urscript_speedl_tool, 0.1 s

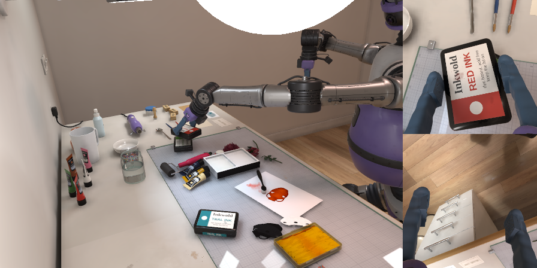R 444 383 1334, 0 100 0, -38 0 -93, 100. L -92 456 1119, -48 75 47, 69 -1 72, 73. Camera 543, -2 40 92, 100 6 0

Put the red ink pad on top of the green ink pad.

speedl(in_tool([0.000, 0.000, 0.000, 0.00, 0.00, 0.00]), a=5) # right
rq_move(0) # right
speedl(in_tool([-0.044, 0.001, 0.089, 0.08, -0.01, -0.08]), a=5) # left
rq_move(94) # left
